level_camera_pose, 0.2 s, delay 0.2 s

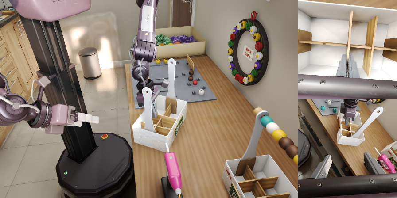R -209 417 491, 60 63 50, 80 -46 -39, 74. L -4 584 717, 22 97 -10, -43 1 -90, 3. Base. Camera 656, -3 57 82, 100 5 0
R448604373560563550580454461074 L499646429522597490457501410003 B500500500

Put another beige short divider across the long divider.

L499649429522597490457501410000
